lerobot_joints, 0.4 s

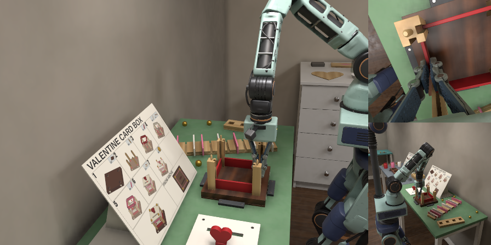R joints -1 46 52 123 -58 42 -4, 316 279 886, -1 0 -100, 99 12 -1, 5. Torso joints 407. Base. Camera 125 1183 1464, 41 -82 -40, -90 -42 -6
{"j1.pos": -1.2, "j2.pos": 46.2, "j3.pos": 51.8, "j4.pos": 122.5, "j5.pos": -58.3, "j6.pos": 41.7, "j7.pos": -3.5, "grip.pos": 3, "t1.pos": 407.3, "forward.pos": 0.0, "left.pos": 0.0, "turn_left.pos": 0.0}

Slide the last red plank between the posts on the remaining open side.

{"j1.pos": -2.1, "j2.pos": 46.8, "j3.pos": 50.6, "j4.pos": 122.4, "j5.pos": -59.4, "j6.pos": 40.8, "j7.pos": -2.6, "grip.pos": 0, "t1.pos": 407.1, "forward.pos": -0.2, "left.pos": 0.1, "turn_left.pos": 0.0}
